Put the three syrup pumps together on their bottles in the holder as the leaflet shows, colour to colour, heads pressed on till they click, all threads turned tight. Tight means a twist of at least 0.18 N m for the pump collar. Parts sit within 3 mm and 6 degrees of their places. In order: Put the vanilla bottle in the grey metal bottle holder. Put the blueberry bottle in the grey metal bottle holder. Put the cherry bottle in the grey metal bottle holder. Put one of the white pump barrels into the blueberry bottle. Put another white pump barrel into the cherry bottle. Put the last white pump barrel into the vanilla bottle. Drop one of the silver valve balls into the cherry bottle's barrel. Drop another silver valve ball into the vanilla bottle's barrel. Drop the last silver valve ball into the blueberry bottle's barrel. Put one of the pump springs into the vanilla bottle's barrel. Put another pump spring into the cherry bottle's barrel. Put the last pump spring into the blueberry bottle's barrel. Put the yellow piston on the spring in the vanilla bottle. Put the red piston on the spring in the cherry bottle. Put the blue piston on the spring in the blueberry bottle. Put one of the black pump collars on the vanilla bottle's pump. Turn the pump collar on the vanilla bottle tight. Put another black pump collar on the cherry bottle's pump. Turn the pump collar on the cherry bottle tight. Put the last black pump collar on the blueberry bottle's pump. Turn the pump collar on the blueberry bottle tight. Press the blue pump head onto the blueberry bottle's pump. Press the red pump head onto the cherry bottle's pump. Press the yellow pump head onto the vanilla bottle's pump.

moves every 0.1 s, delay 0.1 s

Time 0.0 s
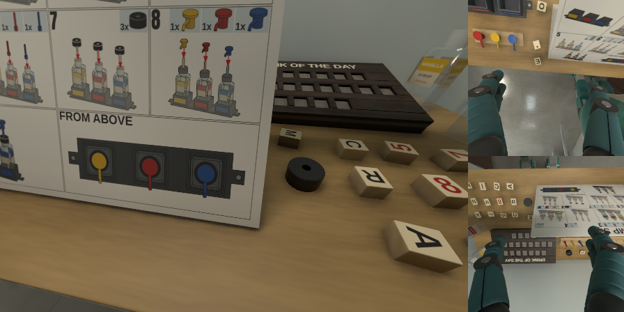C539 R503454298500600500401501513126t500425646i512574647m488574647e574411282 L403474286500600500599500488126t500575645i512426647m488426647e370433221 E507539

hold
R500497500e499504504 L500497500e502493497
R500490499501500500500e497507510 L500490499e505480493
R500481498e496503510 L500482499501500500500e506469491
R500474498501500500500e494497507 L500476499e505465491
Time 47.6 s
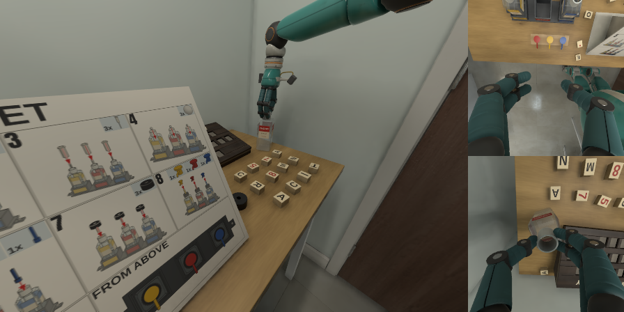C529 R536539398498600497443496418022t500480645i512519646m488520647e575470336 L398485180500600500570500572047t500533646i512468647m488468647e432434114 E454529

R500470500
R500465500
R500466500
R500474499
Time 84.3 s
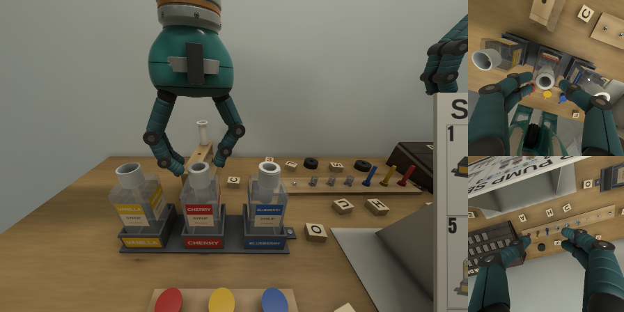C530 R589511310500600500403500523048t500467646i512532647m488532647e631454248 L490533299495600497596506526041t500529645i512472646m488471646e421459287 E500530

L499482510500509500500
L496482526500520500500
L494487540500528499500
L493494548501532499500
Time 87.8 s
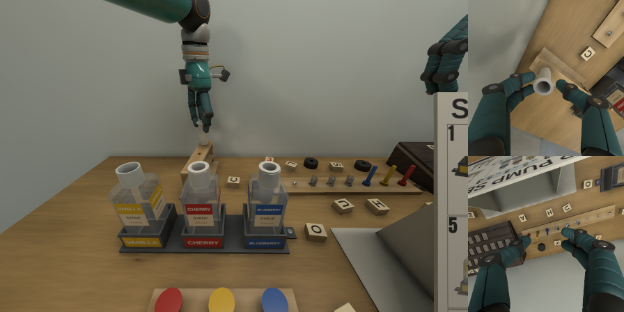C530 R589510310500600500403500523048t500467646i512532647m488532647e631454248 L480538355498600504548505412031t500524645i512476646m488476646e439471291 E500530

Lt500496500i500504500m500504500
Lt500496500m500504500
Lt500496500i500504500m500504500
Lt500496500m500504500
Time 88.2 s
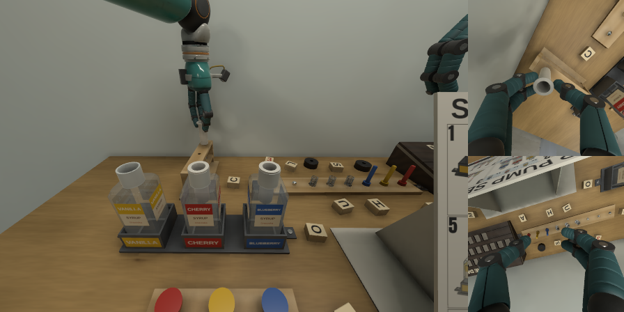C530 R589510310500600500403500523048t500467646i512532647m488532647e631454248 L480538355498600504548505412022t500519645i512480646m488481646e439471291 E500530

Lt500496500i500503500m500504500
Lt500501500i500504500m500504500
Lt500499500i500499500m500501500
Lt500494498i500503499m500503499
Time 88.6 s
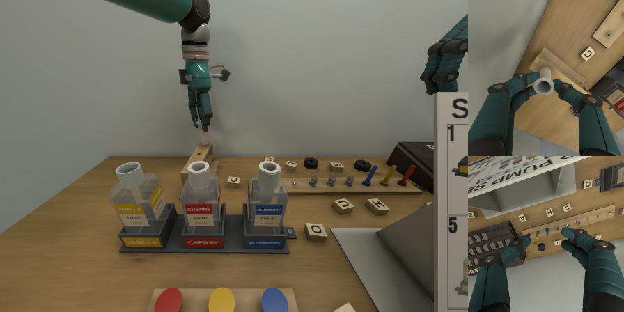C530 R589510310500600500403500523048t500467646i512532647m488532647e631454248 L480538355498600504548505412018t500518646i512483646m488483647e439471291 E500530

Lt500488496i500505498m500506498
Lt500487494i500509497m500509496
L501497500t500489495
L500491500t500489496i500510497m500511496
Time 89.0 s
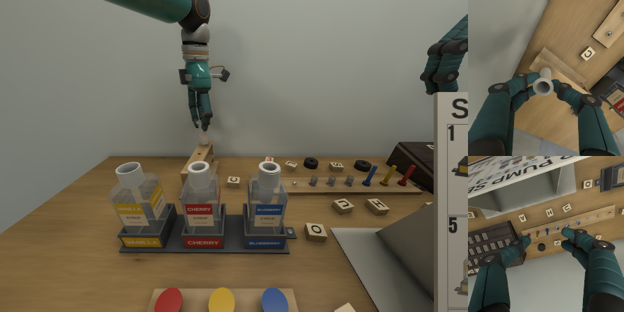C530 R589510310500600500403500523048t500467646i512532647m488532647e631454248 L480538355498600504548505412014t500514644i512483646m488484646e439471291 E500530

L500481500i500509497m500510497
L500471500
L500462498500498500500
L499454496500494501500
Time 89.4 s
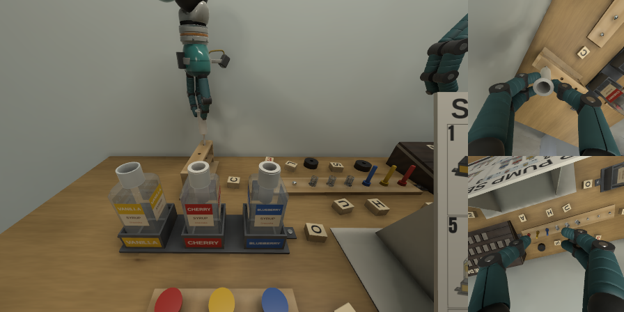C530 R589510310500600500403500523048t500467646i512532647m488532647e631454248 L481528355498600505548505413013t500515645i512484646m488484646e439467291 E500530

L495457485500488501500
L490467469499480500500
L486477457499475500500
L486481453500473500500
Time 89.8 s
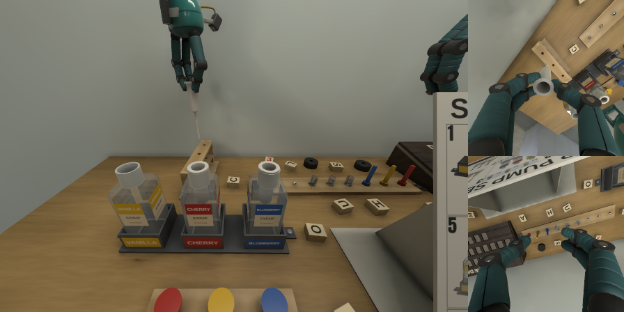C530 R589511310500600500403500523048t500467646i512532647m488532647e631454248 L478511345497600504567505426013t500515645i512484646m488484646e431456289 E500530

L486483452499473500500
L486484452499473500500e467482483
L486484453499473500500e470481482
L486483452499473500500
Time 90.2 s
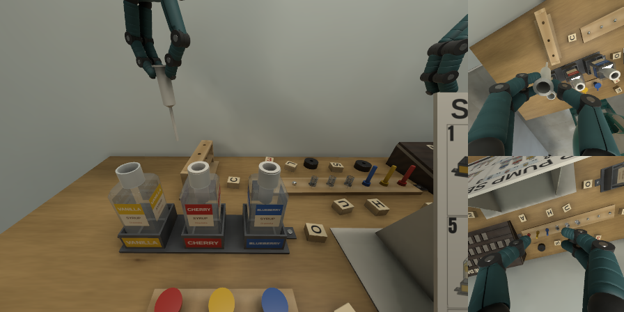C530 R589511310500600500403500523048t500467646i512532647m488532647e631454248 L472503324496600503591505459013t500515645i512484646m488484646e413449282 E500530

L486486453498474500500
L486486455499475500500
L489493462499478500500
L493503474499484500500
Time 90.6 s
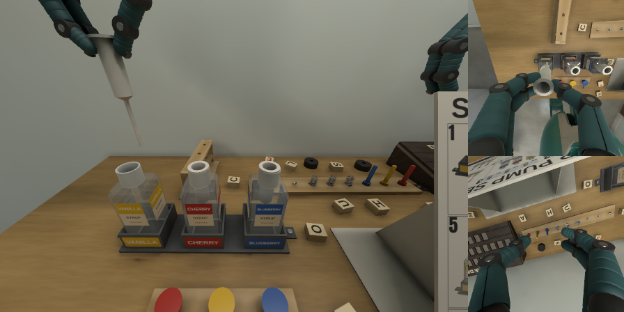C530 R589510310500600500403500523048t500467646i512532647m488532647e631454248 L465497304495600501600505496013t500515645i512484646m488484646e401442274 E500530

L496508486498491500500
hold
L500502500
L500501500500500500500
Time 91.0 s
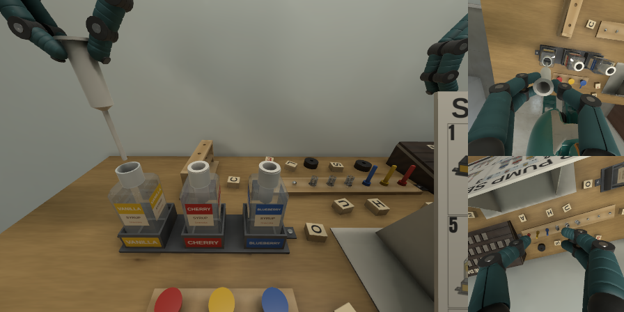C530 R589510310500600500403500523048t500467646i512532647m488532647e631454248 L464499298495600499600505508013t500515645i512484646m488484646e397441271 E500530

hold
hold
hold
L500506501
L500514502499500500500
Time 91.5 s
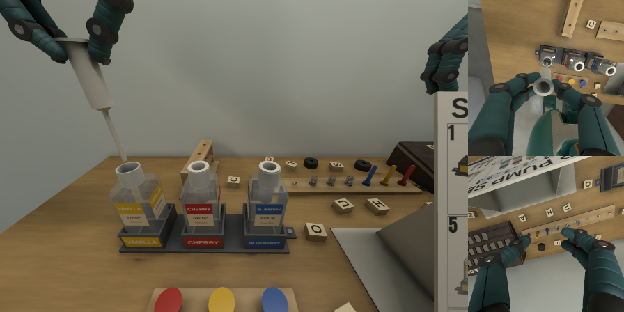C530 R589510310500600500403500523048t500467646i512532647m488532647e631454248 L464499298495600499600505508013t500515645i512484646m488484646e397442271 E500530

L500523501
L500528500e501509504
L500531500
L501532500
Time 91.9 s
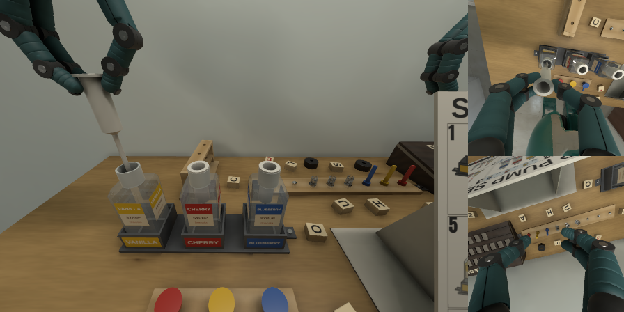C530 R589510310500600500403500523048t500467646i512532647m488532647e631454248 L464508299495600498600505508013t500515645i512484646m488484646e397445272 E500530

L500532499
L500531500
L500529500
L500526500
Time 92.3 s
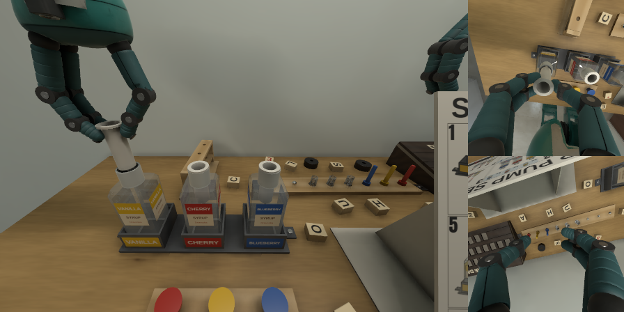C530 R589510310500600500403500523048t500467646i512532647m488532647e631454248 L464523299495600498600505508013t500515645i512484646m488484646e398452275 E500530

L500520500
L500513500
L500506500
L500503500
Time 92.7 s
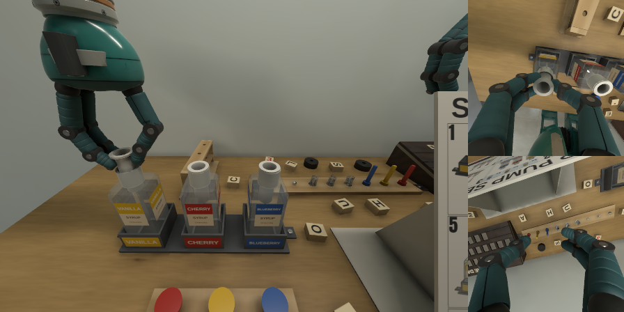C530 R589510310500600500403500523048t500467646i512532647m488532647e631454248 L464532299495600498600505508013t500515645i512484646m488484646e398457276 E500530

hold
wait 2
Rt500498501i500502501m500502501
Rt500488503i500512503m500512503
Rt500475504i500524503m500527503
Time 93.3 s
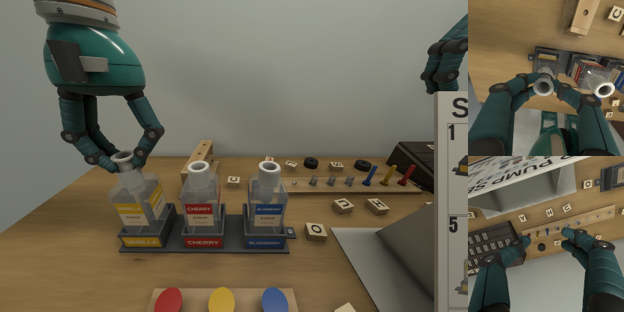C530 R589510310500600500403500523049t500467646i512532647m488533647e631454248 L464532299495600498600505508013t500515645i512484646m488484646e398457276 E500530

Rt500464500i500535500m500531500
Rt500468497i500532497m500530497
Rm500519496
Rt500491497
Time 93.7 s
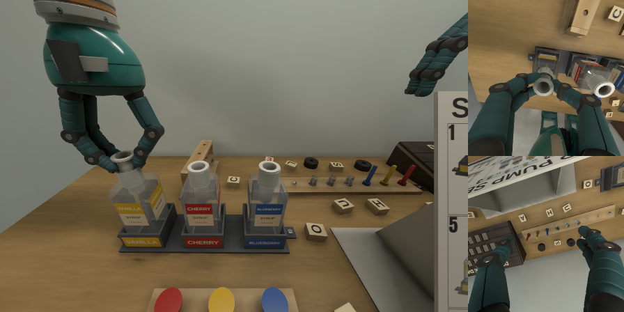C530 R589510310500600500403500523114t500433648i512565649m488563649e631454248 L464532299495600498600505508013t500515645i512484646m488484646e398457276 E500530

Ri500503499
Rt500499499
Rm500501500e499494499
Re498489498
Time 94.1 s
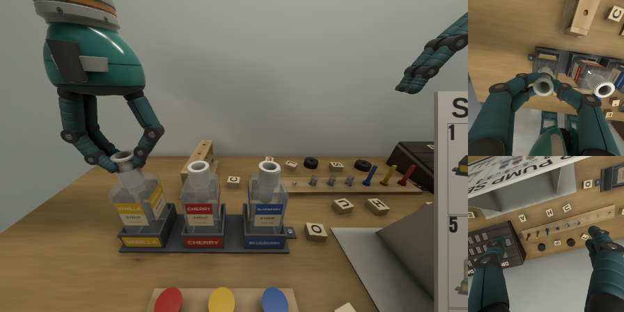C530 R589510310500600500403500523126t500425646i512574647m488573647e631454248 L464532299495600498600505508013t500515645i512484646m488484646e398457276 E500530

Re498488498
Re498488498
Re498489498
Re497487498
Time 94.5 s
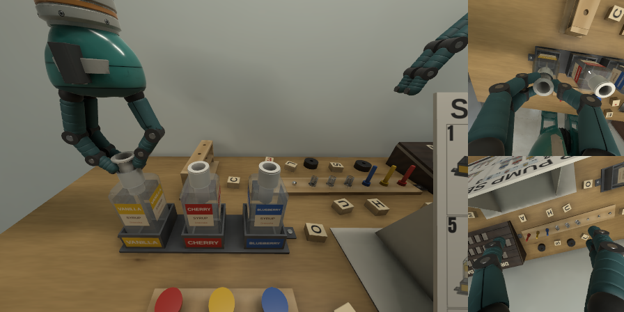C530 R589511310500600500403500524126t500425645i512574647m488574647e630449248 L464533299495600498600505508013t500515645i512484646m488484646e398457276 E500530

hold
hold
hold
R495506502500502500500t500504500i500497500m500497500 Lt500491497i500506498m500508497
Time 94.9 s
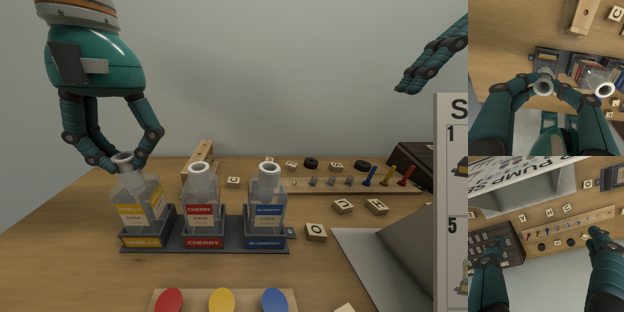C530 R589511310500600500403500523126t500425645i512574647m488574647e629446247 L464533299495600498600505508013t500515645i512484646m488484646e398457276 E500530

R488513505500504500500t500512500i500488500m500488500 Lt500497499i500502499m500503499
R481522509500507500500t500512500 Lt500501500i500499500m500499500
R475529512500510500500t500511500i500490500m500489500 L500498501t500502500i500498500m500498500
R471534514500511500500t500508500i500490500m500490500 L500491500t500503500i500497500m500497500
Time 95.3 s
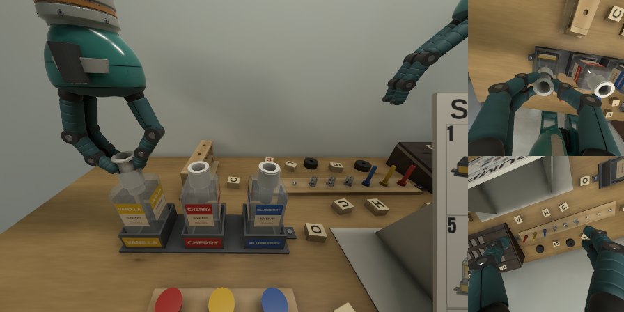C530 R584516312500600500404500529113t500434646i512564647m488564647e627448252 L464533299495600498600505508015t500516645i512483646m488483646e398457276 E500530

R469536516500512500500t500506500i500489500m500489500e480512530 L497483501t500504500i500496500m500496500
R467537515500512500500t500505500i500490500m500489500e477513530 L485478504t500512500i500488500m500489500
R467536515500512500500t500505500i500490500m500489500e476516529 L471476508500500499500i500491501m500491500
R467536515501513500500t500507500i500489497m500489496e475519527 L459478511500500498500
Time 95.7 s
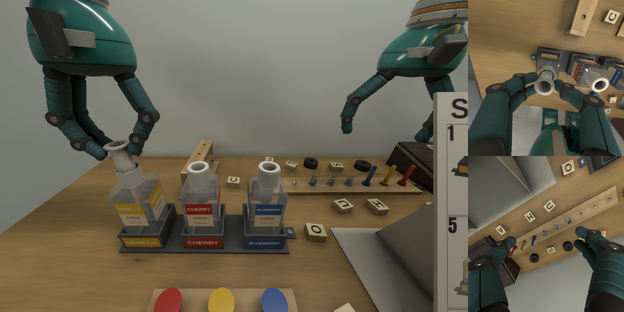C530 R571532319500600500411501546092t500443646i512552647m488552647e618454265 L461526300495600499600505508026t500521645i512478646m488478646e396454273 E500530

R468538515500513500500t500508499i500489493m500489492e473521526 L453483512
R468536516500512501500t500509500i500488488m500488486 L451485513501500499500t500501500
R468538515500512501500t500509497i500488486m500488487 L452486513501500499500
R470536514501512500500t500509494i500489490m500489491 L453486513501500499500e482494474
